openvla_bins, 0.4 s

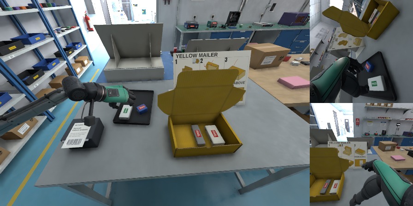R 446 37 266, -52 38 76, 29 -76 58, 96, tips 15 -12 123, 21 106 124, 4 106 125, -13 107 122, -28 104 102. L -144 10 529, -7 34 94, -95 26 -16, 48, tips 15 -15 124, 21 -78 125, 4 -78 126, -13 -79 122, -27 -80 109. Base. Head 6 35. Camera 474, -1 -74 -67

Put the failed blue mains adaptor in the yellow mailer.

128 128 128 128 128 128 255 128 128 128 128 128 128 128 128 128 128 128 128 128 128 128 177 123 160 130 96 102 127 128 128 128 128 128 128 128 128 128 128 128 128 128 128 128 128 128 128 128 128
